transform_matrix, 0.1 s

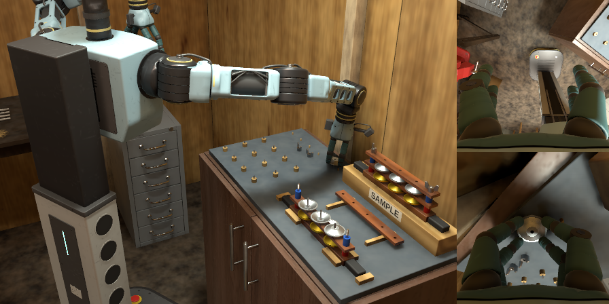R 543 -442 37, -5 13 -99, -94 -33 0, 24, tips 19 -20 131, 19 20 131, -19 17 132, -19 -24 131. L 361 173 332, 0 0 -100, 0 -100 0, 112, tips 19 66 131, 19 -66 131, -19 -66 131, -19 66 131. Base. Camera -776 -1010 831, 70 53 -48, 59 -81 -2
right matrix: 0.324 -0.945 -0.047 0.543 -0.937 -0.327 0.126 -0.442 -0.134 0.004 -0.991 0.037; gripper: 0.024; thumb: 0.019 -0.020 0.131; index: 0.019 0.020 0.131; middle: -0.019 0.017 0.132; ring: -0.019 -0.024 0.131
left matrix: 1.000 0.000 -0.002 0.361 0.000 -1.000 0.001 0.173 -0.002 -0.001 -1.000 0.332; gripper: 0.112; thumb: 0.019 0.066 0.131; index: 0.019 -0.066 0.131; middle: -0.019 -0.066 0.131; ring: -0.019 0.066 0.131
base: 0.000 0.000 0.000

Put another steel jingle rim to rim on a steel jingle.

right matrix: 0.323 -0.945 -0.047 0.543 -0.937 -0.326 0.125 -0.442 -0.133 0.004 -0.991 0.035; gripper: 0.007; thumb: 0.019 -0.014 0.130; index: 0.019 0.012 0.129; middle: -0.019 0.008 0.129; ring: -0.019 -0.016 0.129
left matrix: 1.000 0.000 -0.001 0.362 0.000 -1.000 0.001 0.172 -0.001 -0.001 -1.000 0.332
